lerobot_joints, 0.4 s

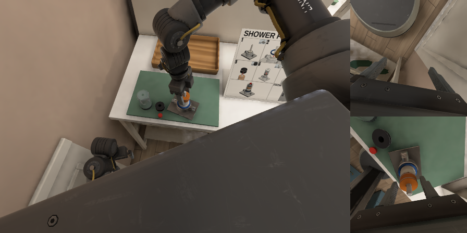R joints 102 18 -123 115 -67 8 -42, 419 -194 910, -15 -15 -98, 70 -71 0, 58. L joints -8 2 -13 104 -14 -99 18, 336 186 665, -4 5 -100, 16 99 4, 110. Torso joints 765. Camera 108 -23 1439, 40 -16 -90, -38 -93 0
{"right_j1.pos": 102.2, "right_j2.pos": 17.9, "right_j3.pos": -122.7, "right_j4.pos": 115.0, "right_j5.pos": -67.2, "right_j6.pos": 7.9, "right_j7.pos": -41.8, "right_grip.pos": 53, "left_j1.pos": -8.1, "left_j2.pos": 1.7, "left_j3.pos": -13.0, "left_j4.pos": 104.5, "left_j5.pos": -14.2, "left_j6.pos": -99.1, "left_j7.pos": 17.8, "left_grip.pos": 100, "t1.pos": 764.6}

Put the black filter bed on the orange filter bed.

{"right_j1.pos": 105.4, "right_j2.pos": 16.3, "right_j3.pos": -118.7, "right_j4.pos": 114.6, "right_j5.pos": -66.5, "right_j6.pos": 10.6, "right_j7.pos": -33.3, "right_grip.pos": 53, "left_j1.pos": -8.1, "left_j2.pos": 1.7, "left_j3.pos": -12.8, "left_j4.pos": 104.2, "left_j5.pos": -14.2, "left_j6.pos": -98.9, "left_j7.pos": 17.6, "left_grip.pos": 100, "t1.pos": 765.1}
